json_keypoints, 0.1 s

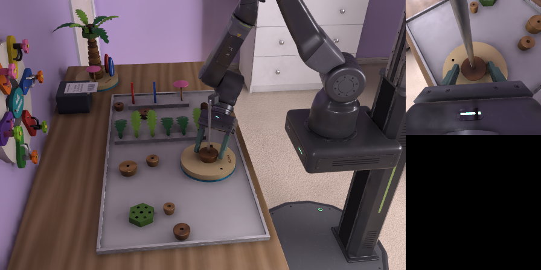R 465 63 52, 35 60 -72, 86 -51 0, 68. Base. Camera 625 1091 838, -11 -81 -57, -99 12 2
{"arm": {"points": [422.4, -8.6, 138.8, 426.7, 85.5, 52.4, 502.8, 40.7, 52.6]}, "base": [0.0, 0.0, 0.000]}

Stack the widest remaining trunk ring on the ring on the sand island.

{"arm": {"points": [418.8, -15.8, 148.0, 423.1, 78.2, 61.6, 499.2, 33.5, 61.8]}, "base": [-0.1, 0.1, 0.000]}
